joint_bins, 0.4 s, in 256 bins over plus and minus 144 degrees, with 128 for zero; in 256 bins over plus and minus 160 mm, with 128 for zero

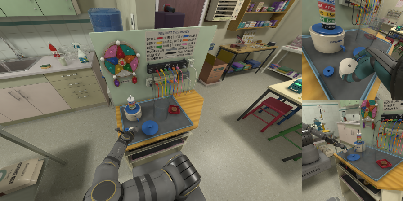R joints -99 66 -60 125 22 13 119, 438 147 62, 49 19 -85, 37 -93 0, 33, tips 13 8 104, 13 70 105, 6 37 54. Torso joints 570. Base. Head -18 44. Camera 17 135 766, 68 -22 -69, -31 -95 0

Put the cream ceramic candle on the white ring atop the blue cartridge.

129 117 118 126 119 132 121 57 128 128 128 128 128 128 128 129 128 128 128 128 128 128 128
